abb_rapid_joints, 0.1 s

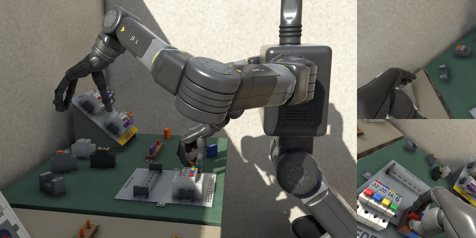R joints 81 -3 -103 122 43 -111 125, 283 76 67, 3 -1 -100, 100 -5 3, 12, tips 15 33 124, 24 60 126, 6 61 125, -10 43 56, -22 42 51. L joints 94 59 -69 103 70 -84 42, 524 296 284, 0 0 -100, -100 0 0, 96, tips 15 12 123, 21 -106 124, 4 -106 125, -13 -107 122, -28 -104 102. Torso joints 296. Base. Camera 160 1099 458, 16 -96 -23, -99 -16 1
T_ROB_R: MoveAbsJ [80.6,-3.2,-102.8,122.4,43.3,-110.7,125.4], vmax, fine, tool0;
T_ROB_R: g_MoveTo 12.4;
T_ROB_R: Set_thumb [14.7,32.9,124.3];
T_ROB_R: Set_index [23.8,59.5,125.6];
T_ROB_R: Set_middle [5.8,61.0,125.0];
T_ROB_R: Set_ring [-10.4,42.7,55.9];
T_ROB_R: Set_little [-22.1,41.8,51.0];
T_ROB_L: MoveAbsJ [93.6,58.7,-68.9,102.7,70.4,-84.3,41.6], vmax, fine, tool0;
T_ROB_L: g_MoveTo 96.0;
T_ROB_L: Set_thumb [15.1,12.0,123.1];
T_ROB_L: Set_index [21.1,-105.7,124.2];
T_ROB_L: Set_middle [4.0,-106.2,125.3];
T_ROB_L: Set_ring [-12.5,-106.9,121.5];
T_ROB_L: Set_little [-28.1,-104.4,102.2];
Set_torso [296.0];
Set_base [0.0,0.0,0.0];

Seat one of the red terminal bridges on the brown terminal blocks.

T_ROB_R: g_MoveTo 41.8;
T_ROB_R: Set_thumb [15.7,13.9,123.3];
T_ROB_R: Set_index [23.8,75.5,125.6];
T_ROB_R: Set_middle [5.8,76.0,124.9];
T_ROB_R: Set_ring [-10.4,40.7,61.9];
T_ROB_R: Set_little [-21.1,39.8,56.0];
